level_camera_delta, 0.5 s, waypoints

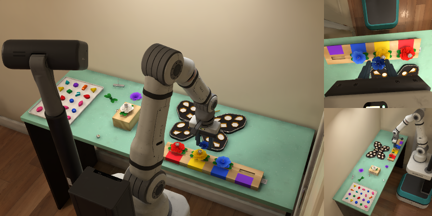R 106 1152 1083, 0 100 0, -90 0 43, 40. Base. Camera 1267, -4 66 75, 100 5 0

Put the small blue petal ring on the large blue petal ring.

R573528468499500499490 B500500500
